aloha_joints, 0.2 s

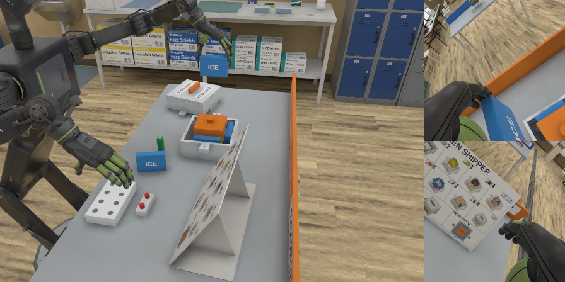R joints 79 80 -61 111 76 -76 31, 468 -386 298, 0 0 -100, 100 0 0, 96, tips 15 -25 116, 21 118 116, 4 119 118, -12 119 114, -28 112 97. L joints 101 45 -75 74 75 -81 28, 620 293 377, 0 -3 -100, -100 0 0, 96, tips 14 13 122, 21 -112 121, 4 -111 123, -12 -108 121, -28 -106 101. Torso joints 466. Base. Camera 879 -984 865, -17 81 -57, 98 20 -1
[1.758, 0.788, -1.305, 1.292, 1.300, -1.409, 0.496, 1.00, 0.014, 0.013, 0.122, 0.021, -0.112, 0.121, 0.004, -0.111, 0.123, -0.012, -0.108, 0.121, -0.028, -0.106, 0.101, 1.387, 1.394, -1.062, 1.936, 1.330, -1.329, 0.537, 1.00, 0.015, -0.025, 0.116, 0.021, 0.118, 0.116, 0.004, 0.119, 0.118, -0.012, 0.119, 0.114, -0.028, 0.112, 0.097, 0.466, 0.000, 0.000, 0.000]

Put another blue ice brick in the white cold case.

[1.740, 0.802, -1.305, 1.318, 1.293, -1.397, 0.509, 0.99, 0.014, -0.003, 0.125, 0.021, -0.098, 0.125, 0.005, -0.101, 0.125, -0.012, -0.108, 0.121, -0.028, -0.106, 0.101, 1.387, 1.396, -1.061, 1.938, 1.330, -1.329, 0.538, 1.00, 0.015, -0.025, 0.115, 0.021, 0.118, 0.116, 0.004, 0.119, 0.118, -0.012, 0.119, 0.114, -0.028, 0.115, 0.094, 0.466, 0.000, 0.000, 0.000]
